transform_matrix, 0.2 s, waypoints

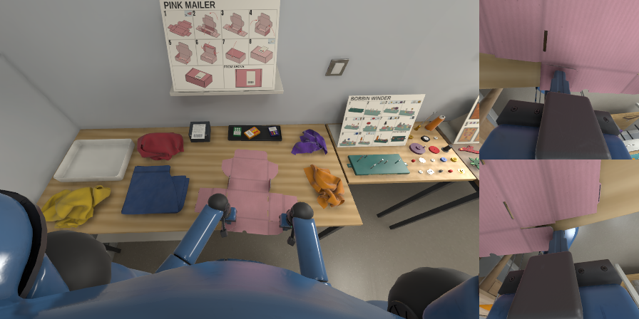R 338 -185 20, 1 7 -100, -1 -100 -7, 0. L 344 78 20, 0 -14 -99, -1 -99 14, 0. Base. Camera 98 5 918, 55 5 -83, 9 -100 0
right matrix: 1.000 -0.005 0.006 0.338 -0.006 -0.998 0.068 -0.185 0.006 -0.068 -0.998 0.020; gripper: 0.000
left matrix: 1.000 -0.009 -0.001 0.344 -0.009 -0.991 -0.136 0.078 0.001 0.136 -0.991 0.020; gripper: 0.000
base: 0.000 0.000 0.000

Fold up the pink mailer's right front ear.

right matrix: 1.000 -0.006 0.001 0.340 -0.006 -0.978 0.208 -0.180 0.000 -0.208 -0.978 0.033; gripper: 0.001
left matrix: 1.000 -0.010 0.001 0.345 -0.010 -0.990 -0.139 0.078 0.002 0.139 -0.990 0.014
